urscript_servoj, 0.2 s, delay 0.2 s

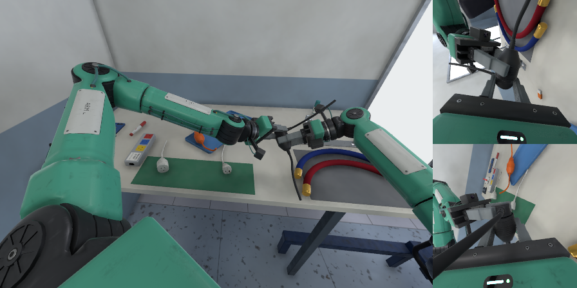R joints 79 -1 -69 49 127 -80 162, 640 191 167, -46 76 -46, 66 -6 -75, 44. L joints -65 120 53 122 6 -29 160, 657 219 186, 85 -42 -31, -5 53 -84, 37. Torso joints 536. Camera 122 58 538, 60 51 -62, 64 -77 0
servoj([1.3731, -0.0243, -1.2032, 0.8482, 2.2240, -1.3984, 2.8279]) # right
rq_move(153) # right
servoj([-1.1315, 2.0961, 0.9236, 2.1223, 0.1057, -0.5097, 2.7853]) # left
rq_move(168) # left
set_torso([0.536])

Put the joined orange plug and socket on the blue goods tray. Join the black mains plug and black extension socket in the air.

servoj([1.3744, -0.0299, -1.2011, 0.8421, 2.2251, -1.3933, 2.8284]) # right
rq_move(175) # right
servoj([-1.1165, 2.0890, 0.9151, 2.1081, 0.1203, -0.4724, 2.7753]) # left
rq_move(252) # left
